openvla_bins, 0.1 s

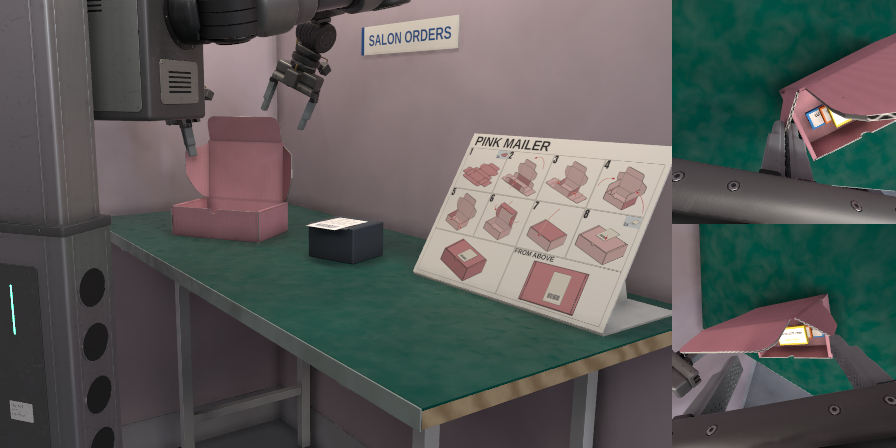R -127 -265 1676, -39 86 33, 83 48 -27, 98. L -371 -187 1769, 17 95 25, 49 13 -86, 2. Base. Camera 338, 0 -98 -18

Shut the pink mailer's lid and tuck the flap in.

128 130 131 128 126 128 227 128 128 128 128 128 128 0 128 128 128
